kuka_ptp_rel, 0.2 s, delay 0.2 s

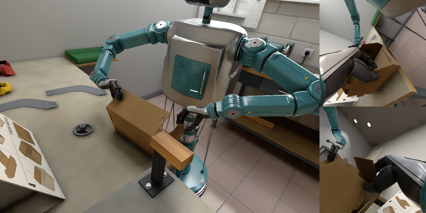R joints 57 62 -80 94 10 45 54, 465 -157 172, 24 80 -56, 20 52 83, 44, tips 15 17 124, 21 76 125, 4 76 125. L joints 65 69 -90 131 83 -23 -50, 349 128 111, 33 -26 -91, 9 96 -25, 16, tips 16 -31 124, 21 -61 126, 4 -63 125. Torso joints 337. Base. Camera 942 394 588, -71 -48 -52, -61 79 9

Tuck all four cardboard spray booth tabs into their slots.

R: GRIP(41.3)
L: PTP_REL {A1 -0.07, A2 -0.71, A3 0.10, A4 -0.98, A5 0.65, A6 -0.03, A7 -0.70}
L: GRIP(0.5)
L: SET_thumb({thumb_x 0.1, thumb_y -3.0, thumb_z 0.0})
L: SET_index({index_x 0.0, index_y 3.5, index_z -0.8})
L: SET_middle({middle_x 0.0, middle_y 3.1, middle_z 0.1})
